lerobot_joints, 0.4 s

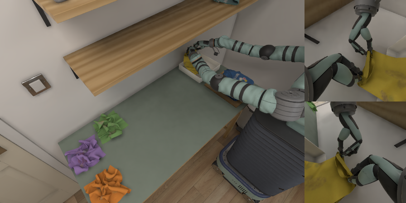R joints 71 11 -11 32 84 -28 -65, 789 -54 906, 61 21 -76, 51 62 59, 0, tips 12 29 105, 20 40 105, 4 41 106. L joints 81 21 -70 37 18 -3 46, 784 22 907, 63 -17 -75, -56 57 -60, 0, tips 11 -30 103, 21 -37 104, 4 -45 103. Torso joints 216. Base. Camera 71 873 1720, 52 -35 -78, -63 -78 -7
{"right_j1.pos": 71.3, "right_j2.pos": 11.1, "right_j3.pos": -11.2, "right_j4.pos": 31.7, "right_j5.pos": 83.8, "right_j6.pos": -28.2, "right_j7.pos": -64.8, "right_grip.pos": 0, "right_thumb_x.pos": 12.5, "right_thumb_y.pos": 29.1, "right_thumb_z.pos": 105.2, "right_index_x.pos": 20.2, "right_index_y.pos": 39.7, "right_index_z.pos": 104.8, "right_middle_x.pos": 3.8, "right_middle_y.pos": 41.0, "right_middle_z.pos": 105.8, "left_j1.pos": 80.8, "left_j2.pos": 20.9, "left_j3.pos": -69.9, "left_j4.pos": 37.1, "left_j5.pos": 18.3, "left_j6.pos": -2.5, "left_j7.pos": 46.4, "left_grip.pos": 0, "left_thumb_x.pos": 10.8, "left_thumb_y.pos": -29.9, "left_thumb_z.pos": 103.3, "left_index_x.pos": 20.6, "left_index_y.pos": -37.0, "left_index_z.pos": 103.8, "left_middle_x.pos": 4.0, "left_middle_y.pos": -44.9, "left_middle_z.pos": 103.4, "t1.pos": 215.9, "forward.pos": 0.0, "left.pos": 0.0, "turn_left.pos": 0.0}

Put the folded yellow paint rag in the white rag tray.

{"right_j1.pos": 71.2, "right_j2.pos": 11.7, "right_j3.pos": -12.9, "right_j4.pos": 32.7, "right_j5.pos": 81.2, "right_j6.pos": -29.5, "right_j7.pos": -58.9, "right_grip.pos": 0, "right_thumb_x.pos": 13.6, "right_thumb_y.pos": 43.0, "right_thumb_z.pos": 101.0, "right_index_x.pos": 16.6, "right_index_y.pos": 31.4, "right_index_z.pos": 101.5, "right_middle_x.pos": 3.3, "right_middle_y.pos": 37.1, "right_middle_z.pos": 103.9, "left_j1.pos": 83.0, "left_j2.pos": 21.9, "left_j3.pos": -76.2, "left_j4.pos": 38.0, "left_j5.pos": 22.7, "left_j6.pos": -3.2, "left_j7.pos": 49.9, "left_grip.pos": 0, "left_thumb_x.pos": 13.8, "left_thumb_y.pos": -40.7, "left_thumb_z.pos": 99.7, "left_index_x.pos": 16.3, "left_index_y.pos": -30.3, "left_index_z.pos": 100.9, "left_middle_x.pos": 4.0, "left_middle_y.pos": -43.8, "left_middle_z.pos": 102.8, "t1.pos": 216.0, "forward.pos": 0.0, "left.pos": -0.1, "turn_left.pos": 0.0}
